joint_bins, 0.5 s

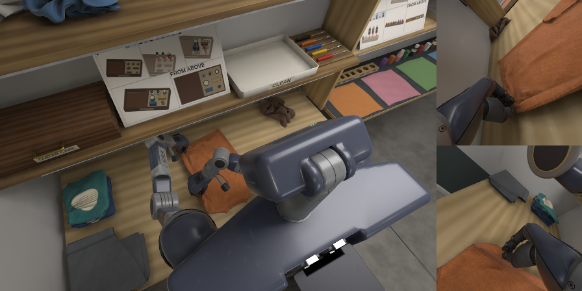R joints 3 24 -53 89 42 -73 -38, 352 113 77, 0 -1 -100, 1 100 -1, 0, tips 16 38 125, 22 52 126, 8 50 127, -13 47 122, -28 49 109. L joints 10 48 -30 38 57 -66 -80, 622 98 37, 12 3 -99, -23 97 0, 0, tips 15 -37 125, 22 -51 126, 5 -51 126, -12 -47 121, -28 -49 110. Torso joints 678. Base. Camera -43 194 1063, 50 -22 -84, -43 -90 -1

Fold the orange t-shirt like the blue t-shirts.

163 109 132 150 128 104 100 0 128 128 128 128 128 128 128 128 128 128 128 128 128 128 128 121 129 128 127 127 131 134 0 128 128 128 128 128 128 128 128 128 128 128 128 128 128 128 128 128 128 128
